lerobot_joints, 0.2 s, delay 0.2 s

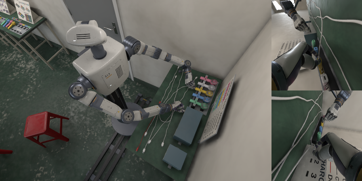R joints 45 -14 -99 43 -48 -10 45, 528 277 55, 78 24 -58, -25 97 7, 2, tips 16 34 124, 16 59 125, 7 45 63, -10 43 56, -22 42 51. L joints -2 43 5 51 -54 62 6, 479 531 53, 84 7 -53, -12 99 -6, 0, tips 17 -37 123, 16 -58 125, 7 -45 63, -10 -43 56, -22 -42 51. Torso joints 860. Base. Camera 638 -242 1214, -41 30 -86, 73 68 -11
{"right_j1.pos": 45.2, "right_j2.pos": -14.1, "right_j3.pos": -99.1, "right_j4.pos": 42.5, "right_j5.pos": -48.5, "right_j6.pos": -10.0, "right_j7.pos": 44.9, "right_grip.pos": 2, "right_thumb_x.pos": 15.7, "right_thumb_y.pos": 34.5, "right_thumb_z.pos": 123.6, "right_index_x.pos": 16.2, "right_index_y.pos": 58.6, "right_index_z.pos": 125.2, "right_middle_x.pos": 6.5, "right_middle_y.pos": 44.7, "right_middle_z.pos": 62.7, "right_ring_x.pos": -10.1, "right_ring_y.pos": 43.2, "right_ring_z.pos": 55.8, "right_little_x.pos": -22.1, "right_little_y.pos": 42.2, "right_little_z.pos": 50.9, "left_j1.pos": -1.5, "left_j2.pos": 43.1, "left_j3.pos": 5.0, "left_j4.pos": 50.6, "left_j5.pos": -53.9, "left_j6.pos": 61.5, "left_j7.pos": 5.5, "left_grip.pos": 0, "left_thumb_x.pos": 17.0, "left_thumb_y.pos": -37.0, "left_thumb_z.pos": 123.3, "left_index_x.pos": 16.3, "left_index_y.pos": -58.0, "left_index_z.pos": 124.9, "left_middle_x.pos": 6.7, "left_middle_y.pos": -45.2, "left_middle_z.pos": 62.5, "left_ring_x.pos": -10.2, "left_ring_y.pos": -43.3, "left_ring_z.pos": 55.9, "left_little_x.pos": -21.9, "left_little_y.pos": -41.8, "left_little_z.pos": 51.0, "t1.pos": 860.0, "forward.pos": 0.0, "left.pos": 0.0, "turn_left.pos": 0.0}

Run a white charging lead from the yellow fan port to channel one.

{"right_j1.pos": 44.5, "right_j2.pos": -15.2, "right_j3.pos": -96.6, "right_j4.pos": 39.5, "right_j5.pos": -54.2, "right_j6.pos": -8.2, "right_j7.pos": 48.4, "right_grip.pos": 0, "right_thumb_x.pos": 17.9, "right_thumb_y.pos": 64.4, "right_thumb_z.pos": 109.6, "right_index_x.pos": 22.3, "right_index_y.pos": 26.6, "right_index_z.pos": 108.2, "right_middle_x.pos": 6.5, "right_middle_y.pos": 44.7, "right_middle_z.pos": 62.7, "right_ring_x.pos": -10.2, "right_ring_y.pos": 43.4, "right_ring_z.pos": 55.6, "right_little_x.pos": -21.7, "right_little_y.pos": 42.3, "right_little_z.pos": 51.0, "left_j1.pos": 0.7, "left_j2.pos": 42.8, "left_j3.pos": 4.1, "left_j4.pos": 48.2, "left_j5.pos": -54.4, "left_j6.pos": 61.8, "left_j7.pos": 5.1, "left_grip.pos": 0, "left_thumb_x.pos": 17.0, "left_thumb_y.pos": -64.8, "left_thumb_z.pos": 109.4, "left_index_x.pos": 21.9, "left_index_y.pos": -27.9, "left_index_z.pos": 109.0, "left_middle_x.pos": 6.7, "left_middle_y.pos": -45.3, "left_middle_z.pos": 62.5, "left_ring_x.pos": -10.2, "left_ring_y.pos": -43.7, "left_ring_z.pos": 55.2, "left_little_x.pos": -21.3, "left_little_y.pos": -41.0, "left_little_z.pos": 51.2, "t1.pos": 858.5, "forward.pos": 0.0, "left.pos": -0.2, "turn_left.pos": 0.0}
